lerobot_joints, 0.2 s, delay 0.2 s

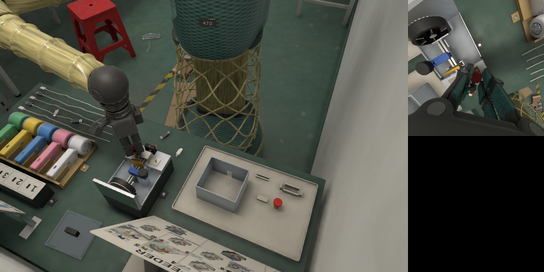R joints 101 47 79 116 94 83 128, 691 -144 131, 0 0 -100, -86 -51 0, 21. Torso joints 609. Base. Camera 1140 167 815, -59 -13 -79, -17 98 -4
{"j1.pos": 101.1, "j2.pos": 46.6, "j3.pos": 78.9, "j4.pos": 116.0, "j5.pos": 94.0, "j6.pos": 83.5, "j7.pos": 127.8, "grip.pos": 19, "t1.pos": 608.5, "forward.pos": 0.0, "left.pos": 0.0, "turn_left.pos": 0.0}

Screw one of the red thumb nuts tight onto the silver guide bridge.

{"j1.pos": 101.7, "j2.pos": 46.3, "j3.pos": 77.9, "j4.pos": 116.1, "j5.pos": 93.7, "j6.pos": 82.8, "j7.pos": 164.8, "grip.pos": 10, "t1.pos": 610.7, "forward.pos": 0.0, "left.pos": 0.0, "turn_left.pos": 0.0}
